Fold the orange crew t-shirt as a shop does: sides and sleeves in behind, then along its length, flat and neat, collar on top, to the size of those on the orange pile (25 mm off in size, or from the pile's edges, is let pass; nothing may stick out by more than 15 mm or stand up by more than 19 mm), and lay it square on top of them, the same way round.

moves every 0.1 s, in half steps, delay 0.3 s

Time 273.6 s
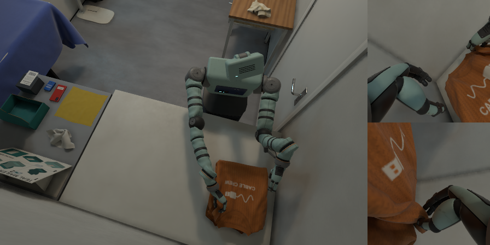C566 R548804258489577438574465443016t513524604i517553605m504551605e521777370 L607766285498597475527525593050t513492605i518429605m503430605e618790356

Rt500504500i500496500m500494499
Rt500505500i500495500m500494499
Rt500505500i500495500
Rt500505500i500495500
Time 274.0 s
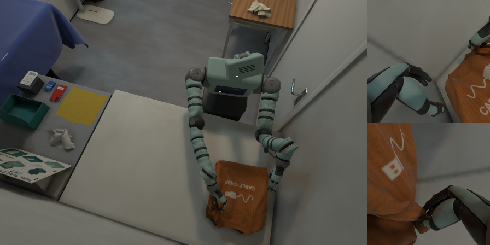C566 R548804258489577438574465443006t513528604i517549605m504544606e521777370 L607766285498597475527525593050t513492605i518429605m503430605e618790356

Rt500507500i500494499
Rt500508499i500493498
Rt501513496i499492497m500495498
Rt503529486i498481491m501489494
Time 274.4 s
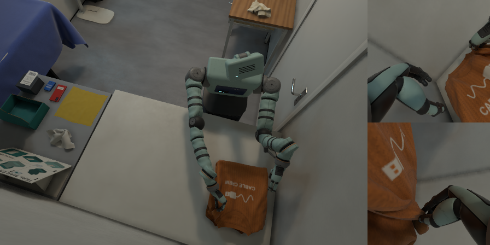C566 R548804258489577438574465443000t513530605i518545606m503540606e521777370 L607766285498597475527525593050t513492605i518429605m503430605e618790356

Rt506542474i496472484m502484491
Rt506544470i497470481m502484489
hold
Ri496472482
Rt506543471
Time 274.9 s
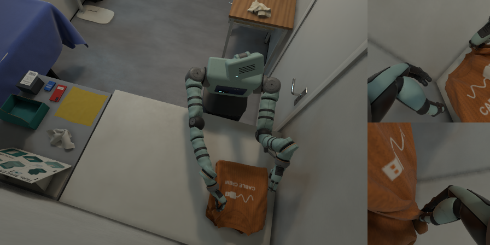C566 R548804258489577438574465443000t513532606i518542605m503539606e521777370 L607766285498597475527525593050t513492605i518429605m503430605e618790356

hold
hold
Rm502485490
hold
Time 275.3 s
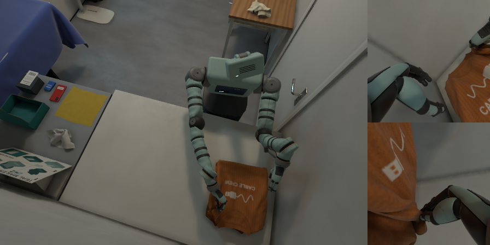C566 R549804258489577438574465443000t513534605i518543606m503539605e521778370 L607766285498597475527525593050t513492605i518429605m503430605e618790356

hold
hold
Ri495470481
hold
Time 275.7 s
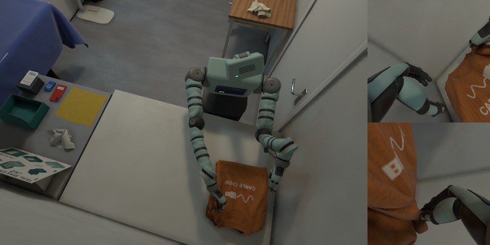C566 R548804258489577438574465443000t513535605i519543606m503539605e521777370 L607766285498597475527525593050t513492605i518429605m503430605e618790356

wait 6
Rt506540473
Rt503528484i497481490m501495495
Rt500500498i499504499m500513500
Rt499479501i500522501m500527502
Rt499475500i499522499m501524501
Rt500476500i499519499m501518500
Rt500489499i499507498m500506498
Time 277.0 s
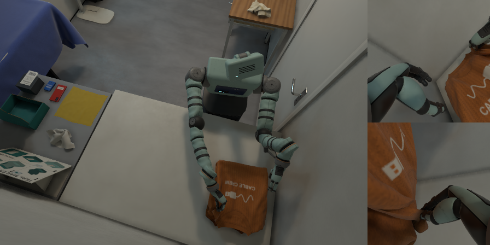C566 R548804258489577438574465443000t513536604i518545606m503541605e521777370 L607766285498597475527525593050t513492605i518429605m503430605e618790356

Rt500498499m500502499
Rt500501500i500499500
hold
hold
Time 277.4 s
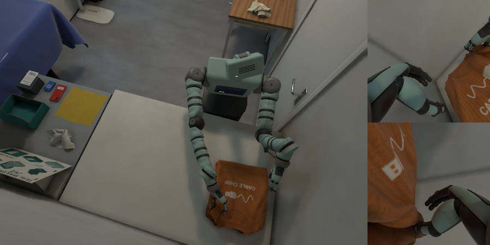C566 R548804258489577438574465443040t513513605i518566605m504565606e521777370 L607766285498597475527525593050t513492605i518429605m503430605e618790356

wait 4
R498502511499498502500
R499508513501498503500
R499510513502498504500
R499508513502496504500
R499508513
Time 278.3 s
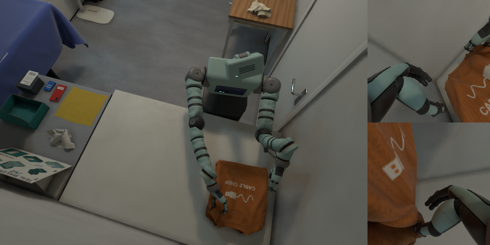C566 R548804258489577438575465443040t513513604i517566605m504566605e521778370 L607766285498597475527525593050t513492605i518429605m503430605e618790356

R499508513502498501500
R498508515502496504500
R498508515502496504500
hold
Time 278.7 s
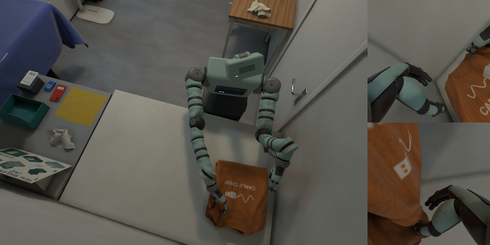C566 R548807259488578438577468445040t513513604i517566605m504566605e522778370 L607766285498597475527525593050t513492605i518429605m503430605e618790356

hold
hold
hold
Rt500503500i500497500m500498500
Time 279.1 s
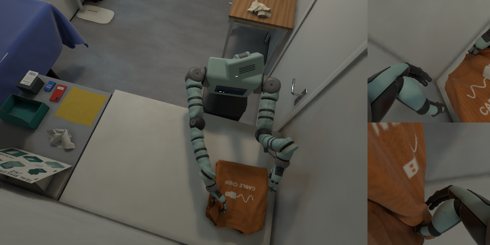C566 R548810260488579439579470446040t513513604i517566605m504566605e522779370 L607766285498597475527525593050t513492605i518429605m503430605e618790356

Rt500505500i500495500m500495500
hold
Rt500504500i500495500m500496500
Rt500504500i500496500m500496500
Ri500496500m500496500
Rt500504500i500496500m500496500
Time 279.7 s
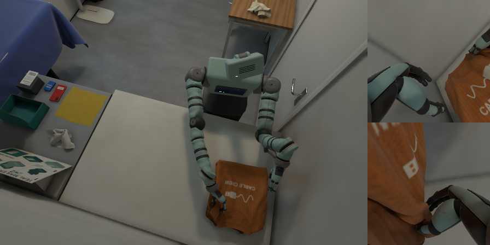C566 R548810260488579440579470446032t513517604i517561605m504562605e522779370 L607766285498597475527525593050t513492605i518429605m503430605e618790356

Rt500504500i500496500m500496500
Rt500504500i500496500m500496500
Rt500504500i500495500m500496500
Rt500504500i500495500m500496500
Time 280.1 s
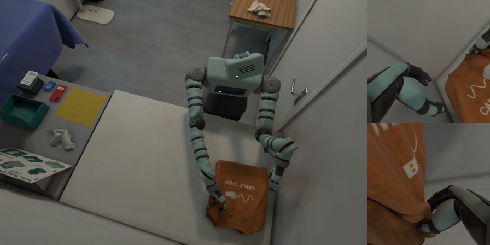C566 R548810260488579440579470446025t513520604i517557605m504558605e522779370 L607766285498597475527525593050t513492605i518429605m503430605e618790356

Rt500505500i500495500m500496500
Rt500505500i500495500m500495500
Rt500505500i500495500m500495500
Rt500505500i500494500m500495500
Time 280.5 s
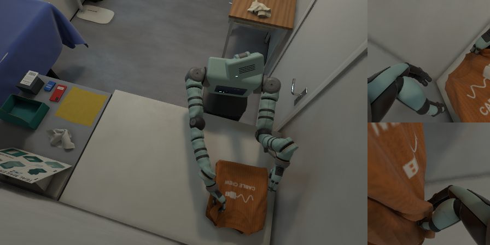C566 R548810260488579440579470446015t513524605i517551605m504552605e522779370 L607766285498597475527525593050t513492605i518429605m503430605e618790356

Rt500506500i500494500m500495500
Rt500507500i500493499m500495500
Rt500508499i500492498m500494500
Rt501504499m500494499
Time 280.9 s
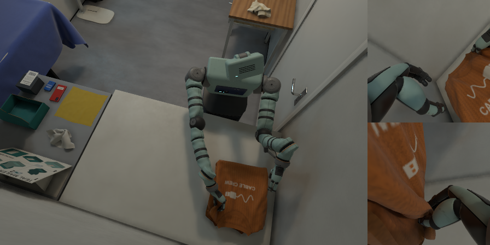C566 R548810260488579440579470446006t512528605i517546606m504547605e522779370 L607766285498597475527525593050t513492605i518429605m503430605e618790356

Ri500496499m500492499
Rt501516495i499491497m500495497
Rt503533486i497481491m501491494
Rt506545474i496472484m501487490
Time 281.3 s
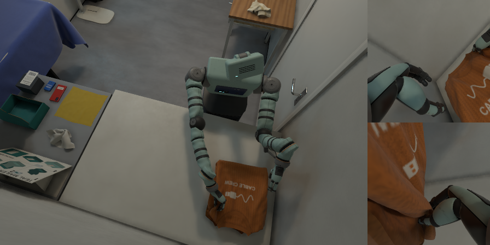C566 R548810260488579440579470446004t512527606i518543606m504544607e522779370 L607766285498597475527525593050t513492605i518429605m503430605e618790356

Rt507547470i496471481m501484489
hold
hold
hold
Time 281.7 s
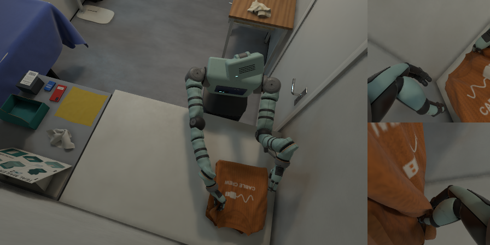C566 R548810260488579440579470446001t512529606i518542606m505544606e522779370 L607766285498597475527525593050t513492605i518429605m503430605e618790356

hold
Ri496470481m502484490
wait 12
R500478516499502497500
R501462526499506495500
R501458531497506494500
R501460531497506494500
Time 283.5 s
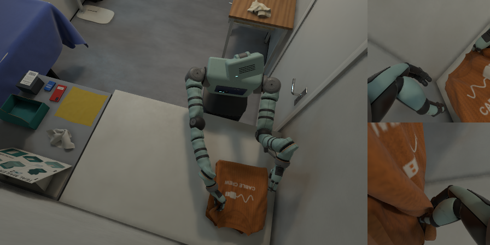C566 R549809260488579440578470446001t512530605i518543606m503544606e522779370 L607766285498597475527525593050t513492605i518429605m503430605e618790356

R502462529500506493500
R503464527501508494500
R502464524501508494500
R499464525500508496500e481492501
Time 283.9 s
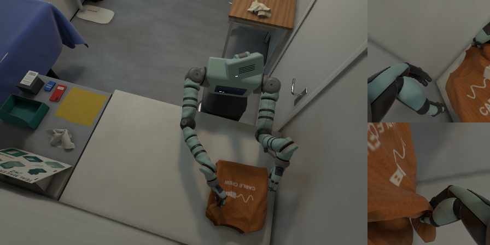C566 R549801265489578439574466442001t512530605i518543606m503544606e509783371 L607766285498597475527525593050t513492605i518429605m503430605e618790356

R499466525500508496500
R499464525500508493500
R500464523501508494500
R500466523500508496500
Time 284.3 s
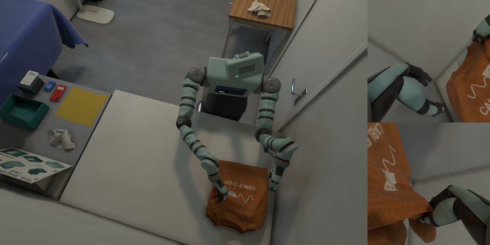C566 R549795269488579440569464438001t512530605i518543606m503544606e503783372 L607766285498597475527525593050t513492605i518429605m503430605e618790356

R502464524500508496500
R500466523500508496500
R500480516500506496500
R500492507
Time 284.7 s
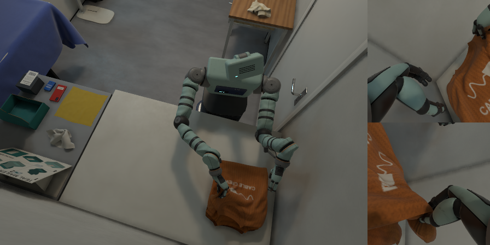C566 R549787274487580441563460433001t512530605i518543606m503544606e499782373 L607766285498597475527525593050t513492605i518429605m503430605e618790356

hold
hold
hold
hold
R499496502
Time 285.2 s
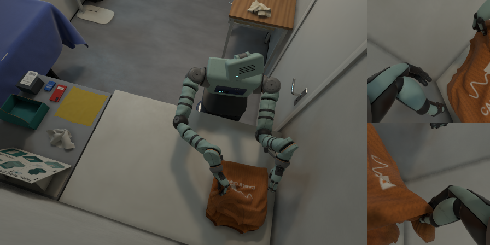C566 R549784276487580441560459431001t511530605i518543606m503544606e498782373 L607766285498597475527525593050t513492605i518429605m503430605e618790356

R500498500
R502498501
hold
hold
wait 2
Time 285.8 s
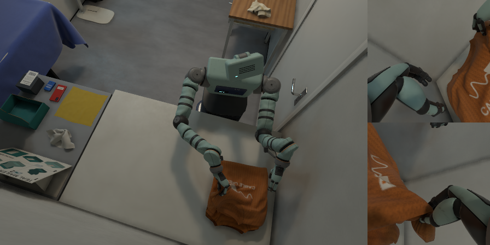C566 R549784276487580441560459431001t511530605i518543606m503544606e499782373 L607766285498597475527525593050t513492605i518429605m503430605e618790356

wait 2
R503476518499506497500 L500488507497500501500
R506458534500512493500 L502482513494500503500
R507450541500514493500 L503478515494500503500
R505450540500514493500 L503478515495500501500
R506450538501514491500 L503478515495500501500
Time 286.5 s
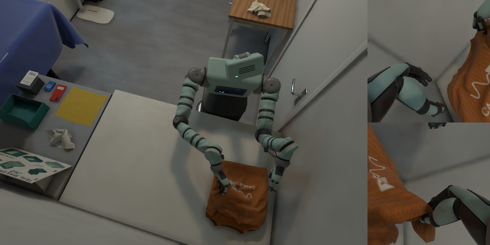C566 R550781278487580442557458429001t511530605i518543606m503544606e498781373 L607765285498596474527526593050t513492605i518429605m503430605e618790356

R506454538501516491500 L502478513495500501500
R506456538500518493500 L502478513494500503500
R508456539497518494500 L503478515494500503500e515502497
R509458540497518494500 L504478516495500501500e521502496
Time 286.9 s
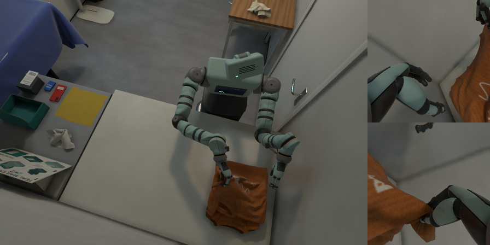C566 R551771286486581443546454424001t511530605i518543606m503545606e497779373 L607761288496595469526531591050t513492605i518429605m503430605e617790356

R508460539497518494500 L505478515495500501500e516500496
R508460539497520494500e515484495 L503478515494500503500e510500499
R506462538497518494500 L501480514494500503500
R504476525498510496500 L501486510
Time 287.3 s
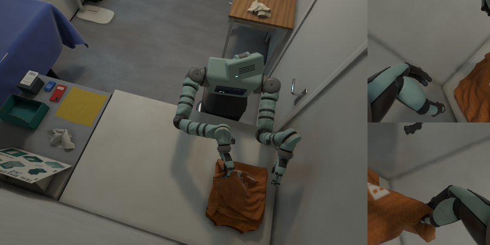C566 R553762295483580443533450420001t510530605i518543606m503545606e499777372 L608756290495593465526535590050t513492605i518429605m503430605e619789356

R501490510 L500494504498500499500
hold
hold
hold
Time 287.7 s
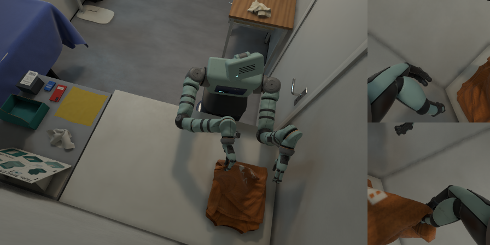C566 R554756300480580443523447418001t510530605i518542606m503545606e502774371 L609753292493592461525539589050t513492605i518429605m503430605e619789356

hold
L500494504
R501484505e515502502 L500484507e495488504
R500464507e530498508 L499464509e488468514
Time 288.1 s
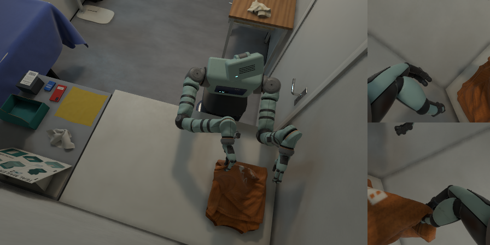C566 R554756300480580443523447418001t510530605i518542606m503545606e502774371 L609754292494592461525539589050t513492605i518429605m503430605e620789356

R499448509e538490515 L499448509497500501500e488450521
R499448509e540484518 L501446510e492448523
R500458504e542486519 L500458504e494452522
R499472497e539492520 L499472497501500498500e499460522
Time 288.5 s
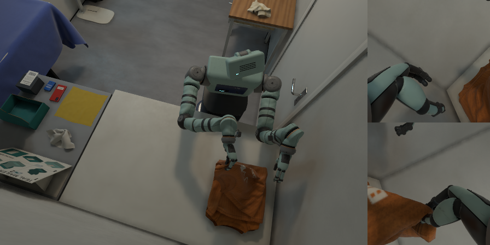C566 R554751301480580443523448418001t510530605i518542606m503545606e505774372 L609748292493592461525540588050t513492605i518429605m503430605e617785357

R500492493e538506517 L500492493503500499500e496478516
R499504495500502500500e528516507 L499502495e493494508
hold
L499496502
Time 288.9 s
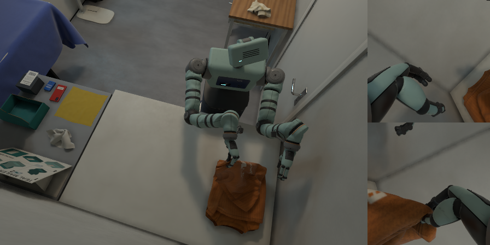C566 R554743301480580443523448418001t510530605i518542606m503545606e514771376 L609740293494592461526540588050t513492605i518429605m503430605e615774362

hold
hold
hold
B494499499
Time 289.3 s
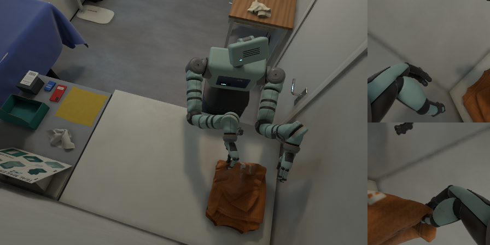C566 R554744300480580444522448418001t510530605i518542606m503545606e518773377 L608742291493592462525539589050t513492605i518429605m503430605e614773363

B483498498
B470496497
R501486519 B458495496
B449494496
